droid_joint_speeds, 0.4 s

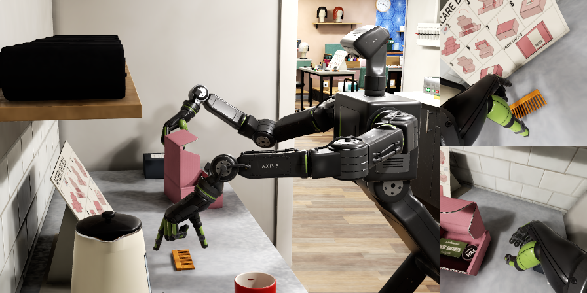R joints 58 41 -14 70 65 -88 13, 605 -348 142, -6 46 -88, 100 0 -7, 26, tips 15 27 124, 21 67 126, 4 68 126, -12 68 121, -28 70 109. L joints 85 46 -89 60 77 -50 19, 670 368 43, 1 -1 -100, -100 -1 -1, 72, tips 15 12 123, 15 -106 124, 6 -44 74, -10 -40 66, -22 -39 60. Torso joints 398. Base. Camera 815 1769 576, -17 -97 -20, -99 17 0

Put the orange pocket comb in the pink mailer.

[0.00, 0.00, 0.00, 0.00, 0.00, 0.00, 0.00, 0.73, 0.000, 0.000, 0.000, 0.000, 0.000, 0.000, 0.000, 0.000, 0.000, 0.000, 0.000, 0.000, 0.000, 0.000, 0.000, -0.08, 0.06, 0.02, 0.05, 0.02, 0.08, -0.08, 0.36, 0.001, -0.013, 0.001, 0.000, 0.028, 0.004, 0.000, 0.000, 0.000, 0.000, 0.000, 0.000, 0.000, 0.000, 0.000, 0.000, 0.000, 0.000, 0.000]
